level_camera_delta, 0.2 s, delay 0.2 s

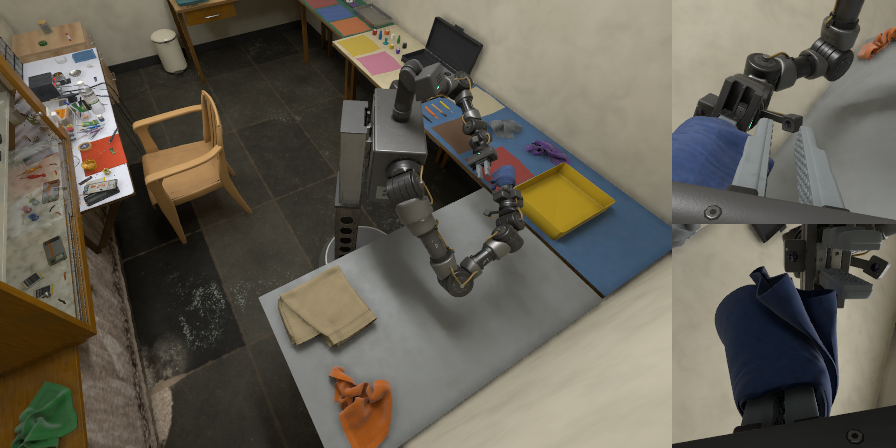R 687 960 876, 19 -8 98, -89 -44 13, 4. L 614 978 915, -18 1 -98, -62 78 12, 19. Base. Camera 2038, 1 83 56, 100 -1 0

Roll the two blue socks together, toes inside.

R500500500500500500500 L486497506500500503500 B500500500
